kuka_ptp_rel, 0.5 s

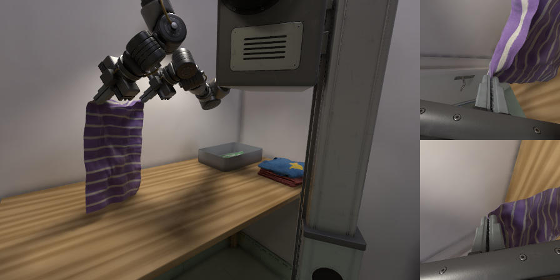R joints 54 24 -76 134 12 -111 155, 512 -95 377, 82 0 -57, -57 0 -82, 2. L joints 121 -18 -139 135 -78 -45 158, 512 103 377, 82 0 -58, -58 0 -82, 2. Torso joints 908. Base. Camera -4 560 391, 35 -92 -21, -93 -36 2

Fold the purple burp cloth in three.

R: PTP_REL {A1 0.03, A2 0.35, A3 -0.65, A4 -0.33, A5 0.00, A6 0.72, A7 0.60}
R: GRIP(0.0)
L: PTP_REL {A1 -0.64, A2 -0.35, A3 -0.53, A4 -0.51, A5 0.06, A6 -0.34, A7 0.13}
L: GRIP(0.0)
SET_torso({t1 30.8})
